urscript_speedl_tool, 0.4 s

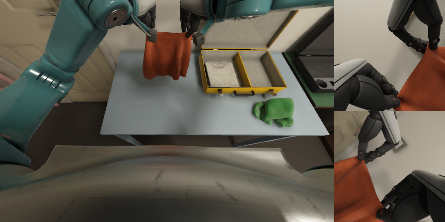R 69 231 401, 1 92 40, -53 -34 78, 0, tips 19 35 125, 22 53 126, 4 48 126. L -56 231 404, 1 92 39, -34 37 -86, 0, tips 15 -40 125, 21 -52 126, 4 -50 125. Base. Head 1 66. Camera 554, 0 91 41, 100 0 0

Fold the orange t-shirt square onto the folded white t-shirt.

speedl(in_tool([0.000, 0.000, 0.000, 0.00, 0.00, 0.00]), a=5) # right
rq_move(255) # right
set_thumb([0.000, 0.000, 0.000]) # right
set_index([0.000, 0.000, 0.000]) # right
set_middle([0.000, 0.000, 0.000]) # right
speedl(in_tool([0.000, 0.000, 0.000, 0.00, 0.00, 0.00]), a=5) # left
rq_move(255) # left
set_thumb([0.000, 0.000, 0.000]) # left
set_index([0.000, 0.000, 0.000]) # left
set_middle([0.000, 0.000, 0.000]) # left
set_base([0.000, -0.225, 0.007])
set_head([0.00, 0.00])
